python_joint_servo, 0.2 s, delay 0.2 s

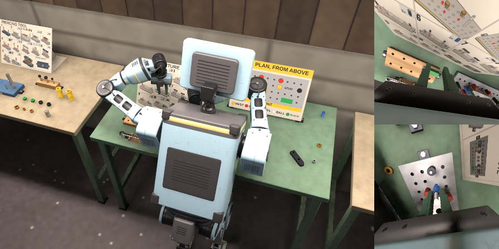R joints 135 -9 -89 108 102 -85 26, 282 116 84, 0 0 -100, 100 0 0, 16. L joints 137 73 -79 126 -71 108 -111, 380 339 169, 0 0 -100, 23 -97 0, 30. Torso joints 345. Base. Camera -947 -322 1468, 64 25 -73, 33 -94 -4
right.servo_j([2.355, -0.151, -1.554, 1.882, 1.786, -1.484, 0.452])
right.gripper.move(0.016)
left.servo_j([2.385, 1.279, -1.383, 2.192, -1.240, 1.878, -1.938])
left.gripper.move(0.030)
torso.move(0.345)
base.move(0.000, 0.000, 0.000)

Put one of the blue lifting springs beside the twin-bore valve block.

right.servo_j([2.328, -0.154, -1.586, 1.889, 1.752, -1.462, 0.458])
right.gripper.move(0.000)
